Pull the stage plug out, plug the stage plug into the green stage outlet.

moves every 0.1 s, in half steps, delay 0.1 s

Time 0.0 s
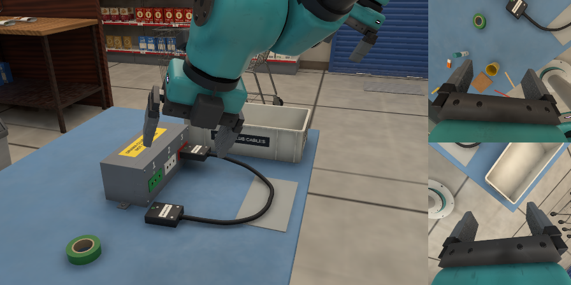C526 R575546478457590507449469580094 L488555365466591523593529523094

hold
R492502498499500505500
R478508494494500513500
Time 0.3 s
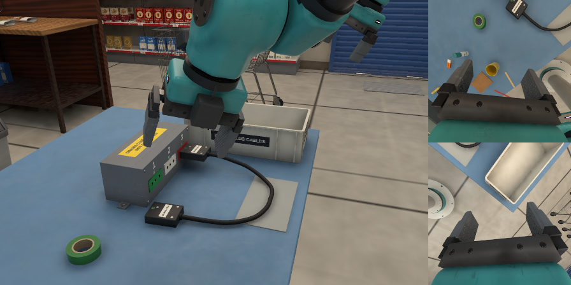C526 R574546478457590507449469580094 L488555365466591523593529523094

R464514494490500522500
R451516492488502530500
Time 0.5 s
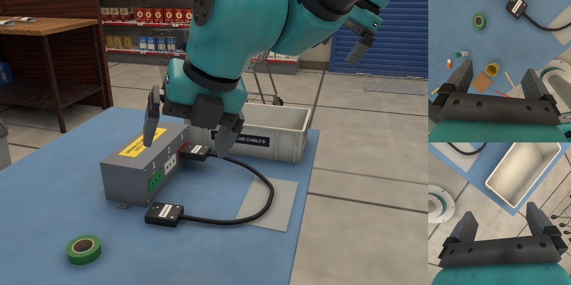C526 R571548477451587504451469581094 L488555365466591523593529523094

R444518489487506533500
R442520488489508532500
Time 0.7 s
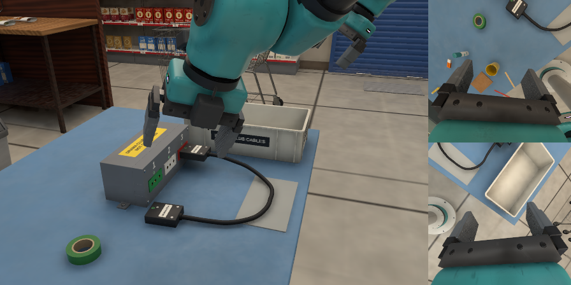C526 R566550476441581501456467583094 L488555365466591523593529523094

R443522490492510530500
R444522492496512528500
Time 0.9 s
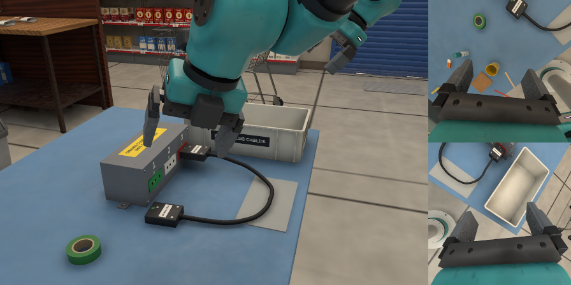C526 R559552475432573500463465586094 L488555365466591523593529523094

R444522492498516524500
R447522492498518520500
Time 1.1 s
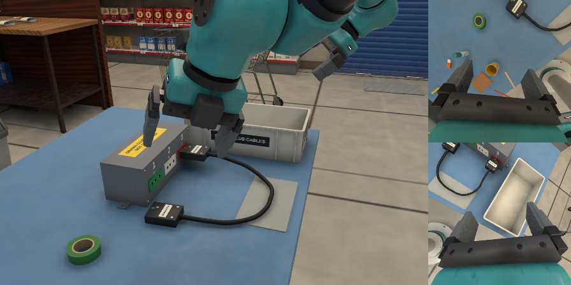C526 R553554474425566503471463588094 L488555365466591523593529523094

R447526492499520517500
R449524496501522513486
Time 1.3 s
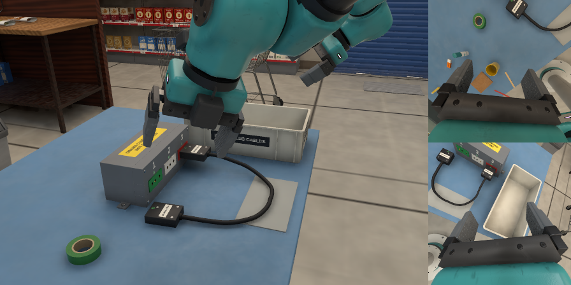C526 R547557473421560508480462590094 L488555365466591523593529523094

R448526494502524511500
R449528493501524506500
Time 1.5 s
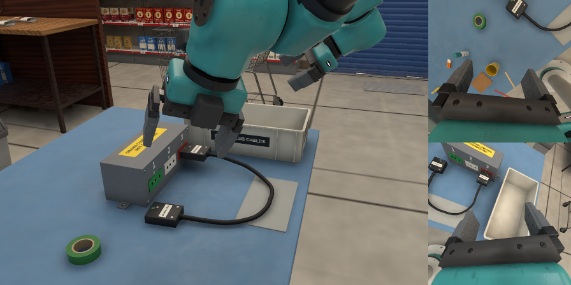C526 R541560472419557516490461591084 L488555365466591523593529523094

R455526494501522502500
R463520496502520499500
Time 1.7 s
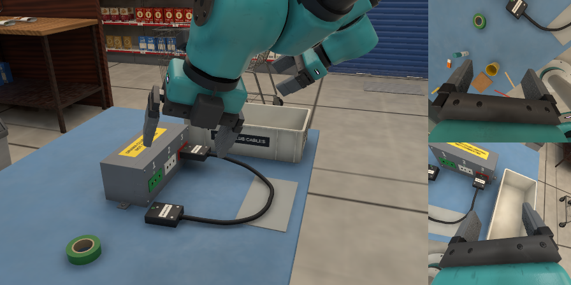C526 R536563472420555523499460592080 L488555365466591523593529523094

R470518497501518497500
R467520496499518494500
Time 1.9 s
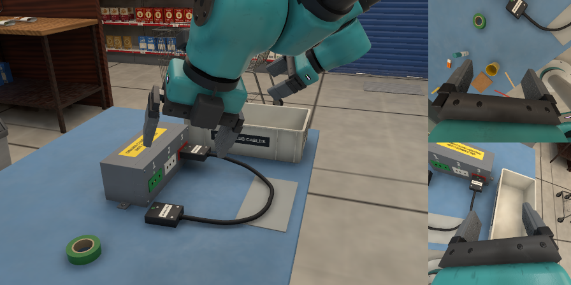C526 R532565471422555530506459591080 L488555365466591523593529523094

R460526496498522492500
R455534494496524489500
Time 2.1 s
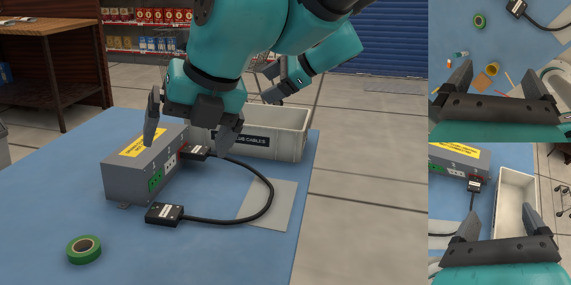C526 R529568471426558535512460591080 L488555365466591523593529523094

R453534491495524487500
R455534492494524485500
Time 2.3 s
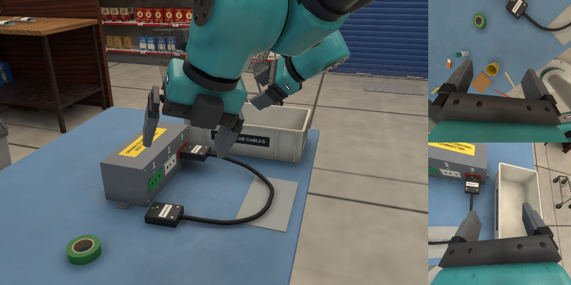C526 R523571470432561541518460590080 L488555365466591523593529523094

R454536490490522483500
R458536492486520480500
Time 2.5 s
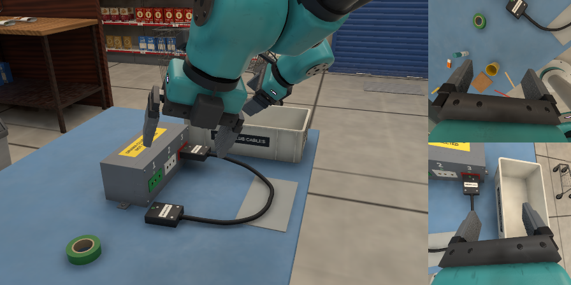C526 R518575469440567545524462589080 L488555365466591523593529523094

R457538491483518480500
R456536489480516482500
